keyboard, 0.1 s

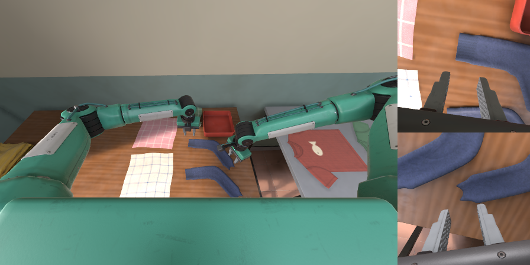R 175 619 288, 0 100 0, -45 0 89, 37. L -52 619 435, 0 100 0, 100 0 -5, 38. Base. Head 0 54. Camera 1538, 0 81 58, 100 0 0

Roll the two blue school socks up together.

R> f4 w2 L> d1 f4 w1
